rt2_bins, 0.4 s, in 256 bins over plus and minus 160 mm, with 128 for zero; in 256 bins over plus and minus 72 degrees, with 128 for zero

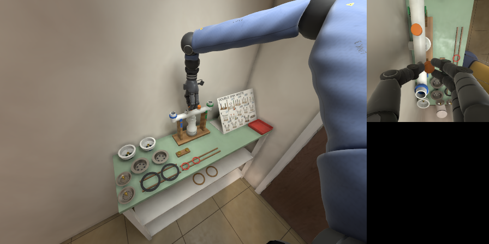R 823 -155 302, 0 0 -100, -96 -27 0, 13, tips 0 -18 175, 15 16 177, -15 19 177. Base. Head -8 38. Camera 143 -17 716, 78 -10 -62, -13 -99 0

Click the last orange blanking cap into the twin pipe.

0 140 161 121 128 128 128 255 128 128 128 128 128 128 128 128 128 128 128 128 128 128
